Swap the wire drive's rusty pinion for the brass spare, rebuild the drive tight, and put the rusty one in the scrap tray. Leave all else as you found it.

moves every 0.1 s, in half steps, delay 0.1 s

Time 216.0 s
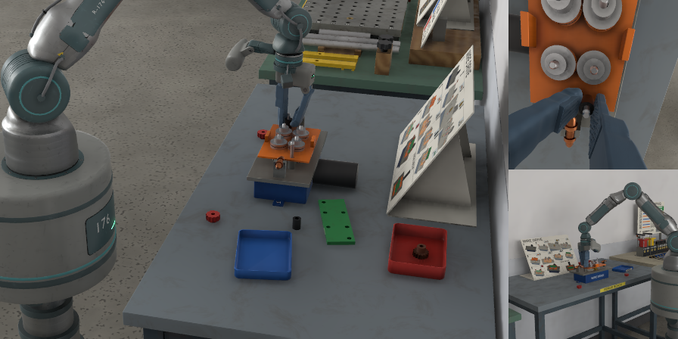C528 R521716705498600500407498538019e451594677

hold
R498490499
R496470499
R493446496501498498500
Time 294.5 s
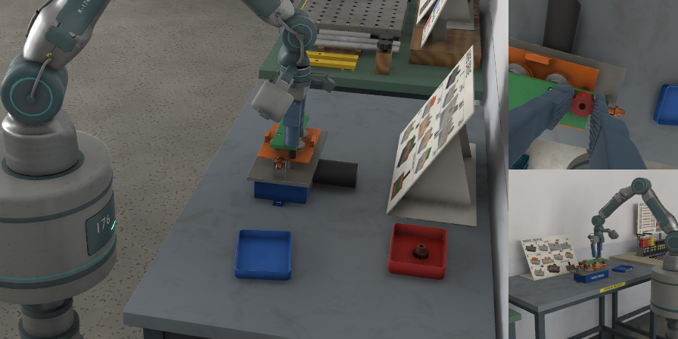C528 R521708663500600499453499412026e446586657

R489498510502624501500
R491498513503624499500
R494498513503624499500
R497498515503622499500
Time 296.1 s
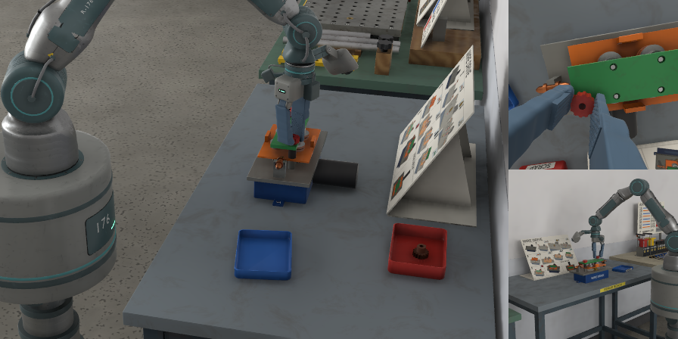C528 R525708668500600501579500562027e449588658

R504498483497622501500
R502498482497624501500
R498498482497624501500
R494498484497622501500
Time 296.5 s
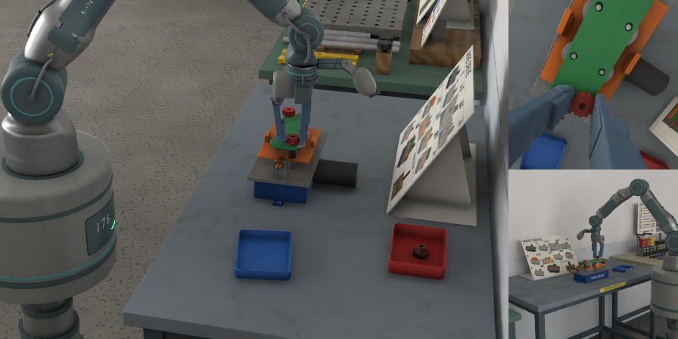C528 R526708665501600501594500467026e449588657

R491498485499622502500
R487498487499622502500
R486498489499614502513
R490498493499574502500
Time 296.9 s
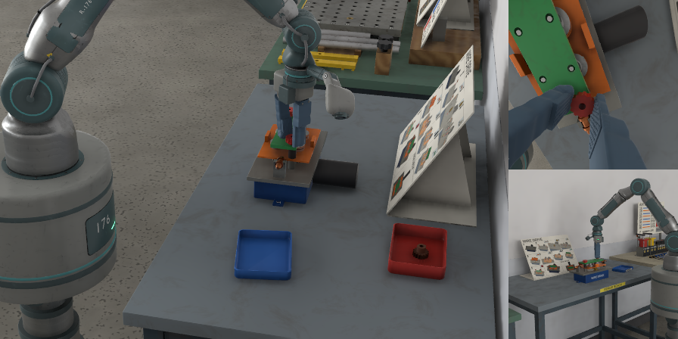C528 R524708663501600500539500408038e447587656

hold
R497496501499504502500
hold
hold
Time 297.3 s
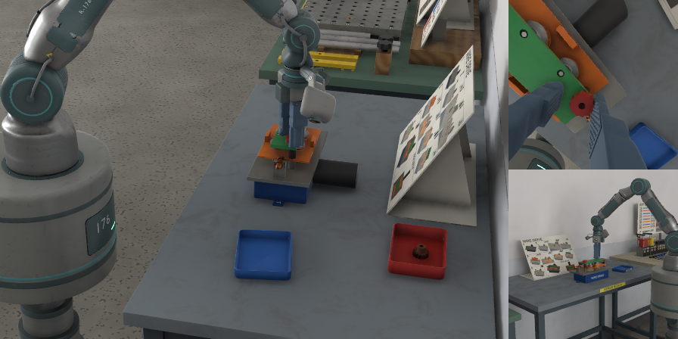C528 R524708663500600500534500406040e447587656

R504496501500450500500
R512496500502400501500
R513498506502376501500
R510498511501376498500
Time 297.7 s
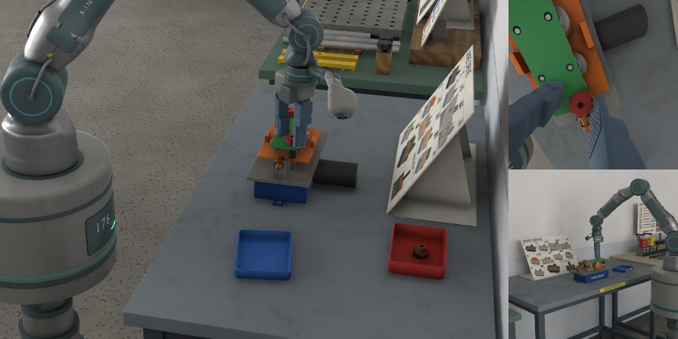C528 R526708663499600500579501439040e449589657

R505498515501376498500
R499496516501378498500
R496498517500378500500
R492498516500378500500
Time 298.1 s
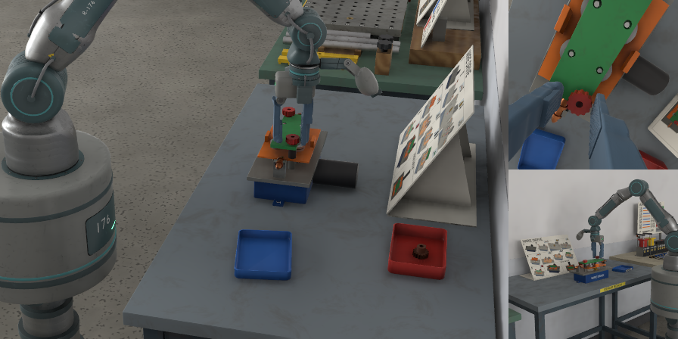C528 R527708667500600499594501534040e449589658

R489498514502376501500
R486496510503376499500
R485496509503378499500
R481496507502378501500
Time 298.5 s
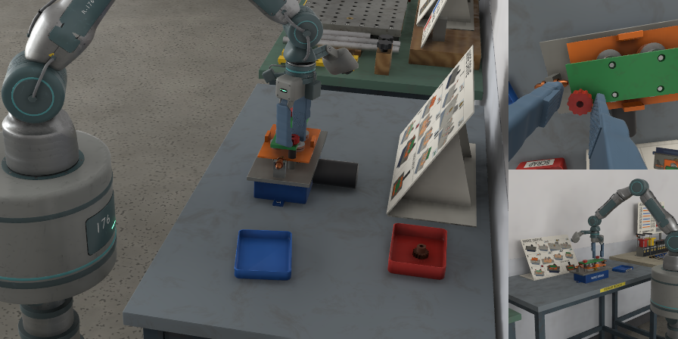C528 R525708670500600500543500590040e448588659

R480496501502378501500
R479498499502376501500
R480498494500376500500
R482498491500378500500
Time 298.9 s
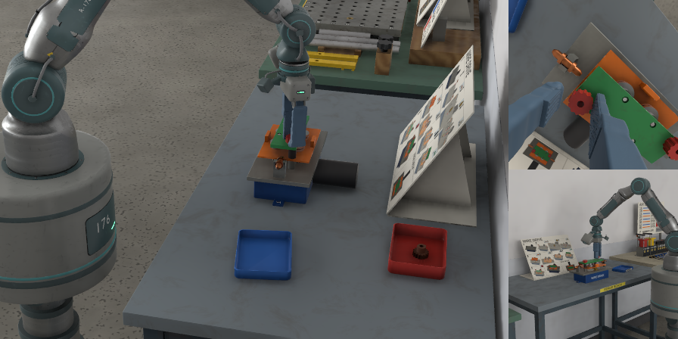C528 R521708670500600500457500590040e446586659

R484496487499378502500
R486496484499378502500
R490498482499376502500
R493498481500376500500
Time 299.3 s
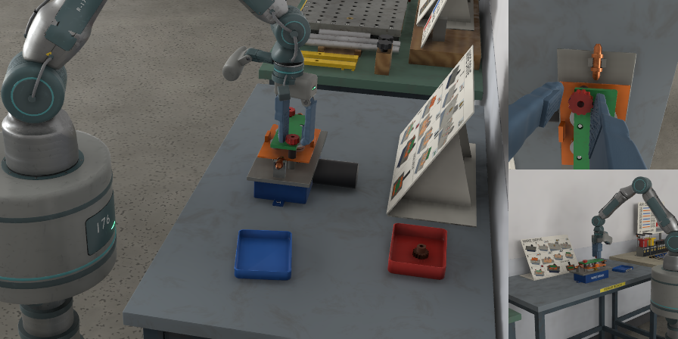C528 R519708667500600500403500524040e444585658

R499498480500378500500
R502496482499378502500
R506498483499378502500
R509498487500376500500
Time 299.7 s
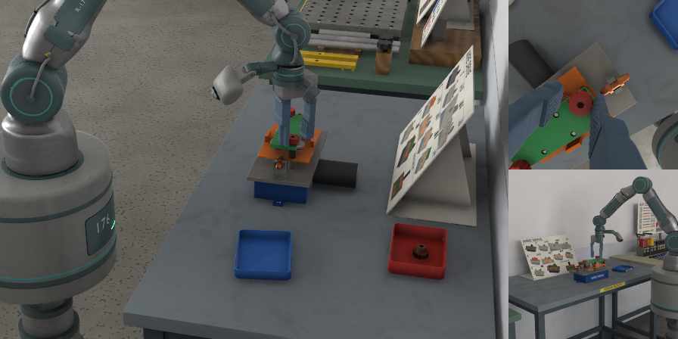C528 R520708663499600500427500431040e445586656

R511498490500376500500
R512496496498386499460
R509496501499428497500
R502498501501472498500
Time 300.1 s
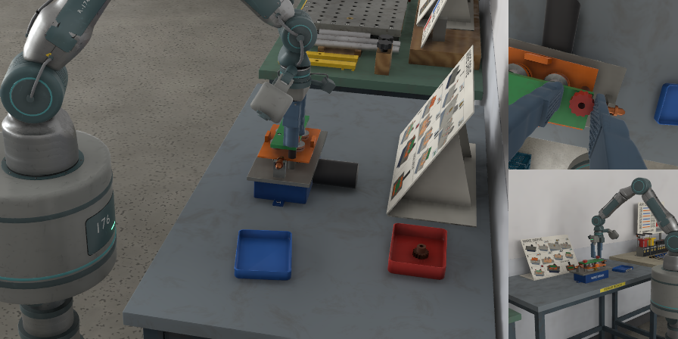C528 R522708663500600500485500401028e446587656

hold
hold
hold
hold
hold
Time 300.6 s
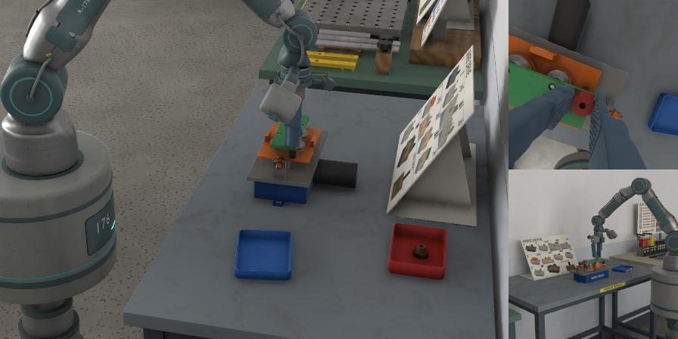C528 R522708663500600500485500401026e446587656

R493498500500550500500
R488498504500598500500
R488498507500622500500
R489498510500622500500
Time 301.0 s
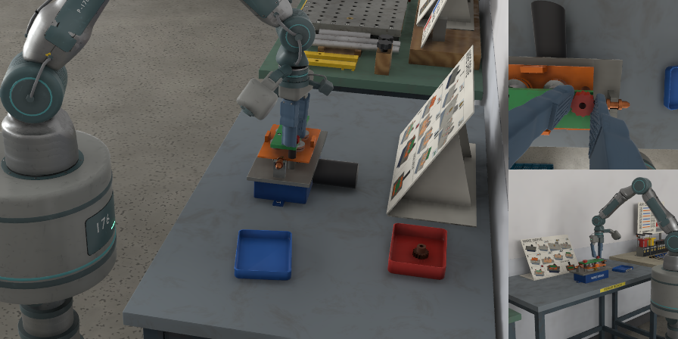C528 R521708663500600500435500424026e445586657

R492498512500624500500
R494498513500624500500
R498498513501622498500
R501498513501622498500
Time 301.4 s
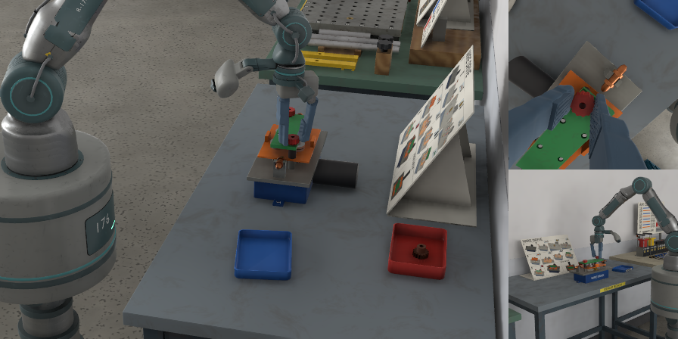C528 R519708666500600499400500503026e445586658

R504498512501622498500
R507498512501624498500
R511498509501624498500
R513498506501622498500
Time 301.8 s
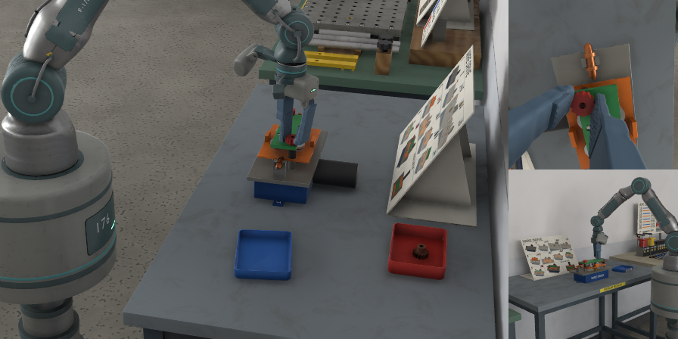C528 R521708669498600500449499586026e446587659

R512498503499622497500
R514498500499622497500
R514498497498622496500
R513498494498622496500
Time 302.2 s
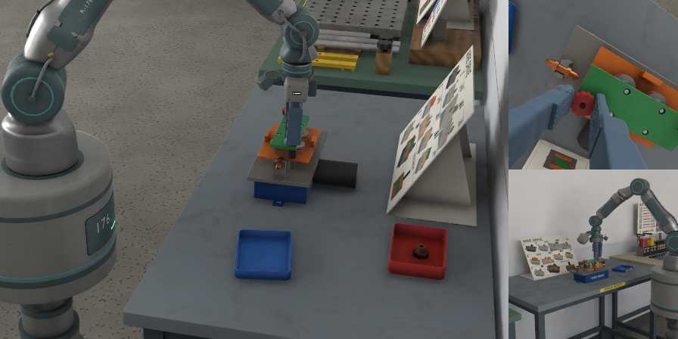C528 R524708669499600501534500594026e448588659

R511498490497622498500
R510498488497622498500
R507498485497624498500
R504498483496624499500
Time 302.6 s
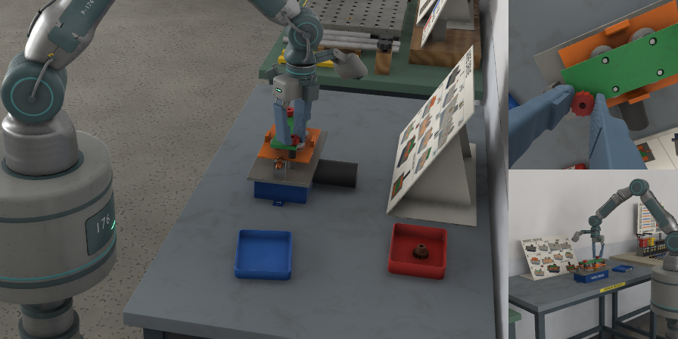C528 R526708668500600501590500543026e449588658

R501498484497622501500
R496498483497622501500
R494498484497622501500
R491498485499622502500
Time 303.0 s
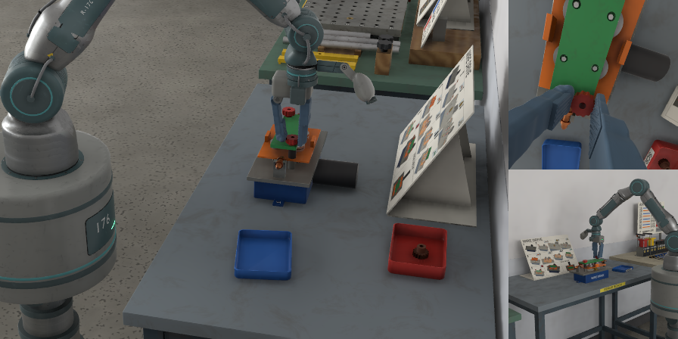C528 R526708664501600501585500447026e448588657

R489498488499622502500
R488498490499616502513
R490498493499574502500
R495498497499528502500
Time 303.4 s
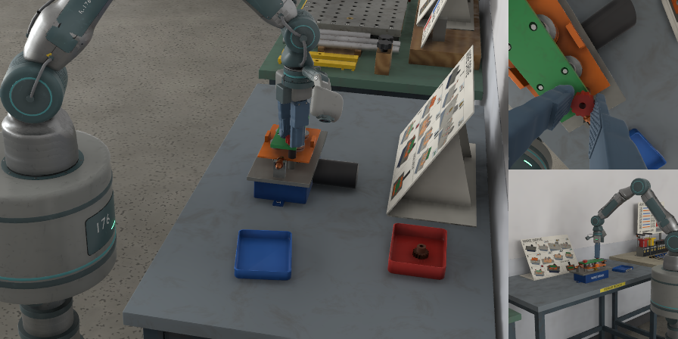C528 R524708663501600500535500406039e447587656

hold
hold
hold
hold
hold
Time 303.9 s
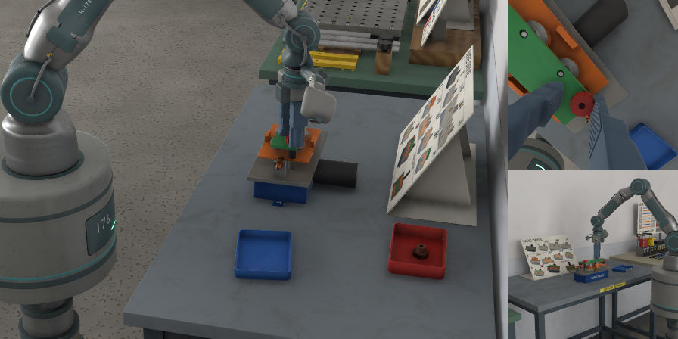C528 R524708663500600500535500406039e448587656

R496496499
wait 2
R503496499500454500500
R510496499500408500500
R514496504502386501500
R509498508502384501500
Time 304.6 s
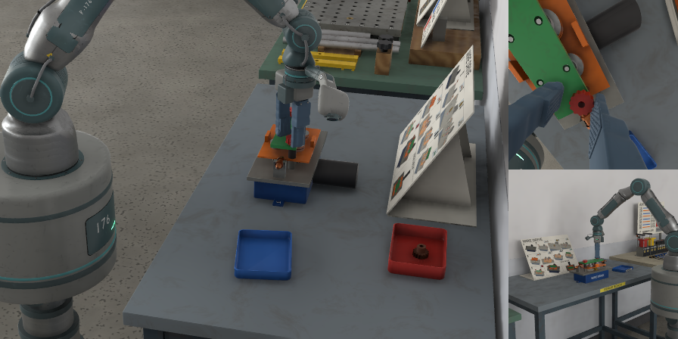C528 R526708663499600500577500436039e449588657

R506498513501384498500
R499498516501384498500
R496496517501384498500
R495498516500384500500
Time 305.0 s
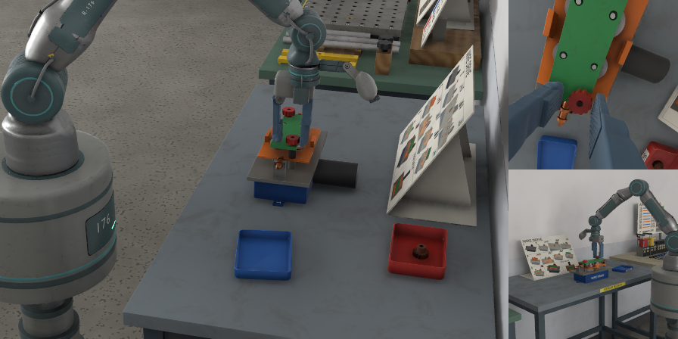C528 R527708666500600500600500504039e449589658

R491498513500384500500
R488498511502384501500
R486496510502384501500
R483496508502386501500
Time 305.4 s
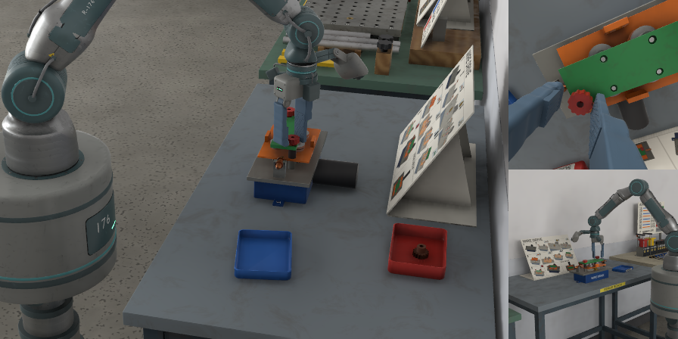C528 R525708669500600499555501583039e448588659

R482496505502386501500
R481496500502384501500
R481496497502384501500
R483496494502384501500
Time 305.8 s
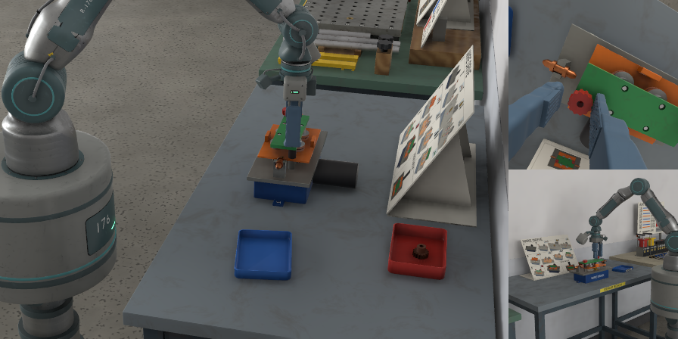C528 R522708670500600500485500599039e446587659

R482498491502384501500
R484498487500384500500
R488496485500386500500
R491496485499386502500
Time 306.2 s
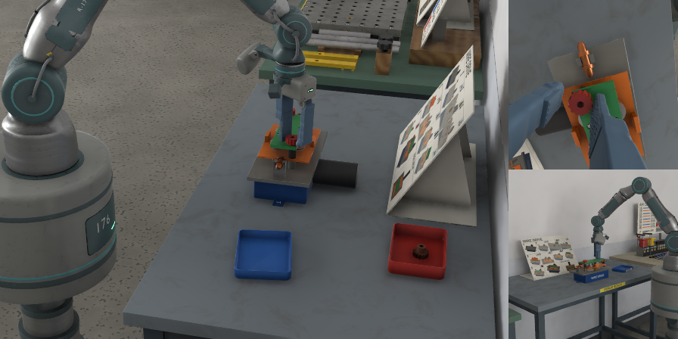C528 R519708668500600500417500555039e444585658

R496498483499384502500
R503498485500392500460
R502498489500432500500
R501498496500474500500
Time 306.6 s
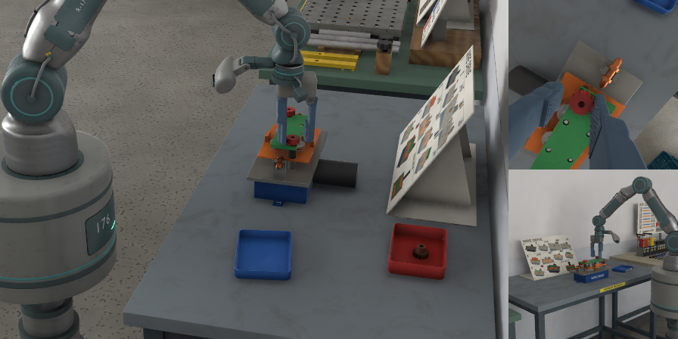C528 R519708665500600501402500481033e444585657

hold
hold
hold
R498498503498550499500
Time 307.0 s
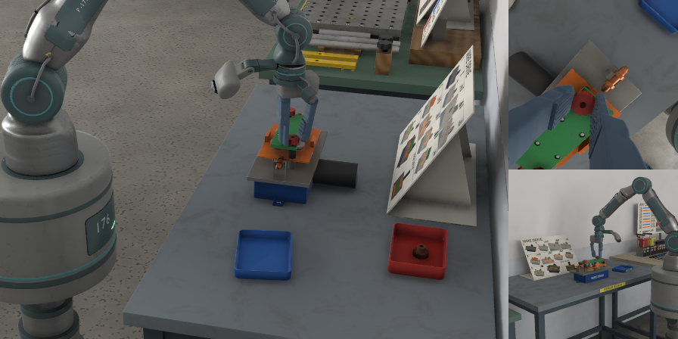C528 R520708665499600500403499476026e445586657

R499498509498598499500
R500498512499622497500
R504498512501622498500
R506498509499622497500
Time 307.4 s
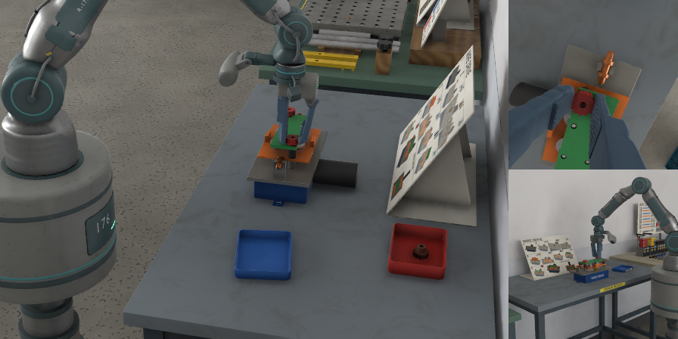C528 R520708667499600500409499542026e445586658

R507498507499622497500
R509498504499622497500
R512498500498622496500
R511498498498622496500
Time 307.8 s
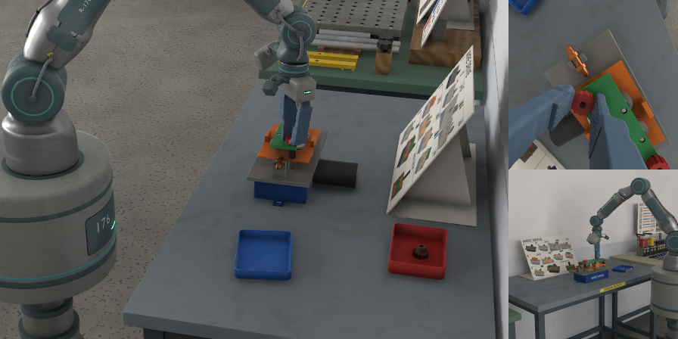C528 R522708669498600501474499597026e447587659

R512498496497620498500
R510498492497606498500
R507498493497592498500
R505498492497584498500
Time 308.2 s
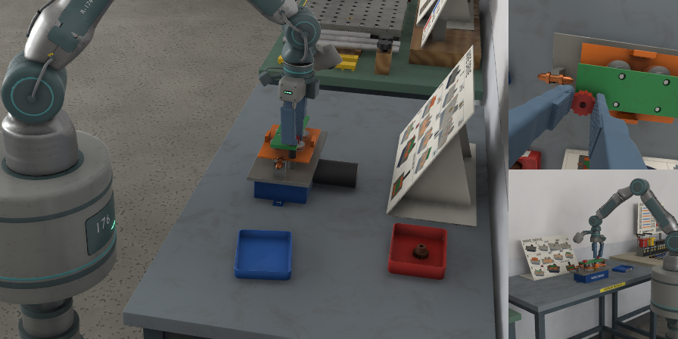C528 R524708669499600501552499585026e448588659

R504498491497582501500
R502498489497582501500
R500498488497584501500
R500498488497584501500
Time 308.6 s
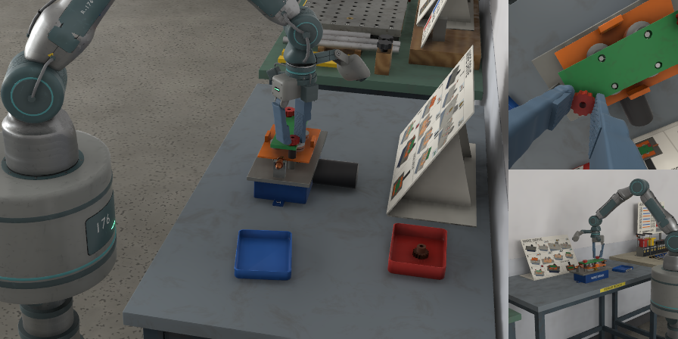C528 R526708667500600501591499542026e448588658

R497498498500500500500
hold
R495498504
hold
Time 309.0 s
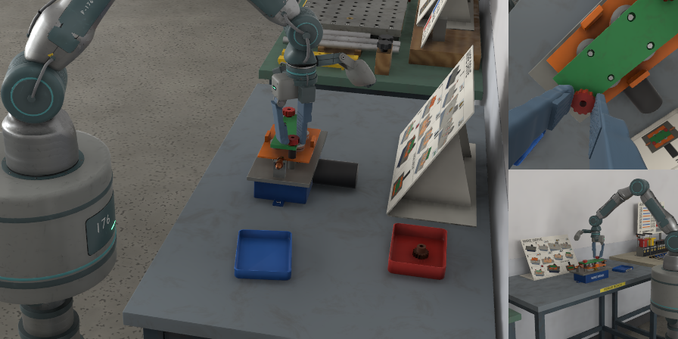C528 R526708667501600501594499535026e448588658

hold
R496496502501498503511
hold
hold
hold
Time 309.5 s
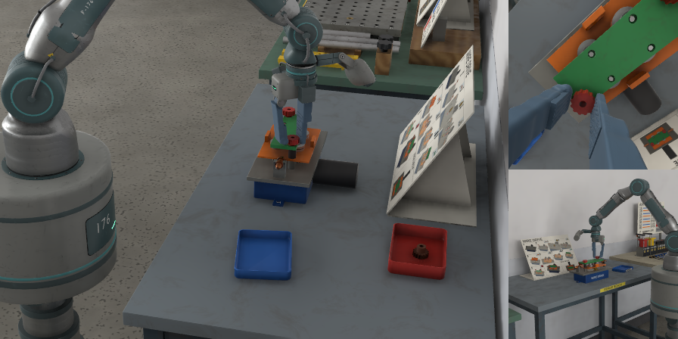C528 R526708667500600501594499535037e448588658

R497498498500500500500
R497486498
R498464499
R485436497
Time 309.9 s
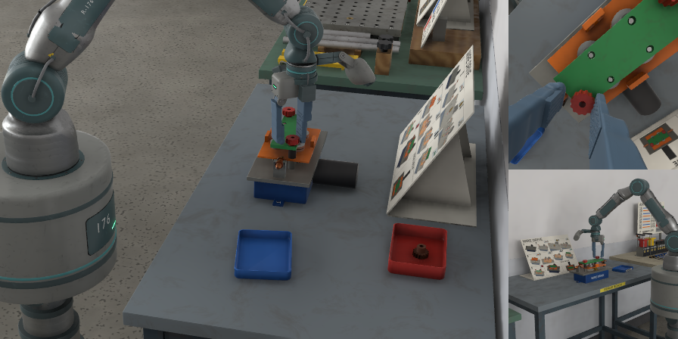C528 R526704667501600501594499535037e447587658

R466414494500500500500
R446408491
R439410491499500502523
R443426492
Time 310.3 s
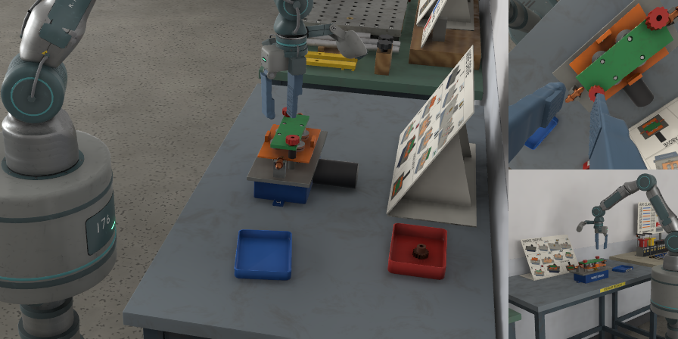C528 R515686666501600500594499535037e433579656

R457444493499500504500
R474468495
R489486498
hold
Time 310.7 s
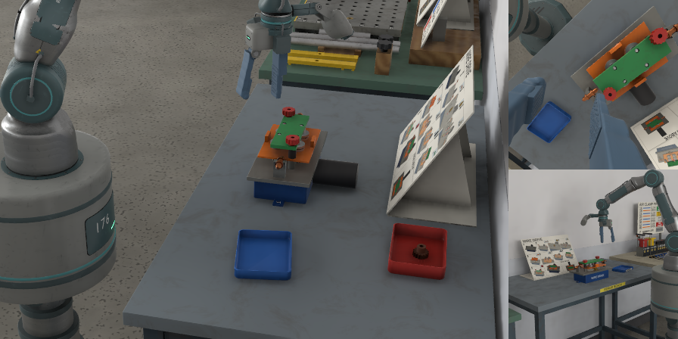C528 R511680665499600500594501535060e426576655

hold
hold
hold
hold
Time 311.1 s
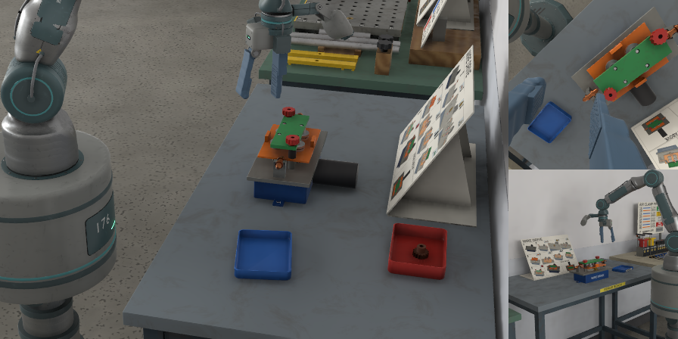C528 R511680665499600500594501535060e426576655

hold
hold
hold
hold
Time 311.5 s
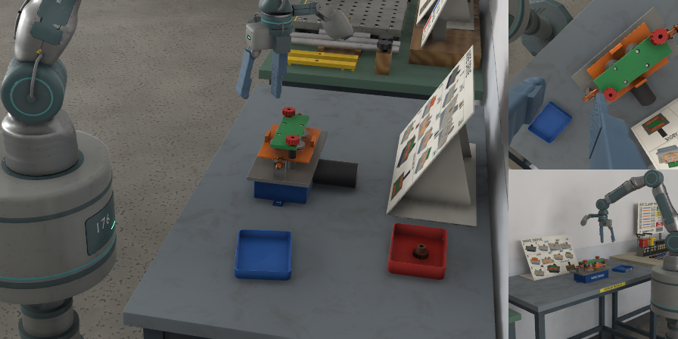C528 R511680665499600500594501535060e426576655

done
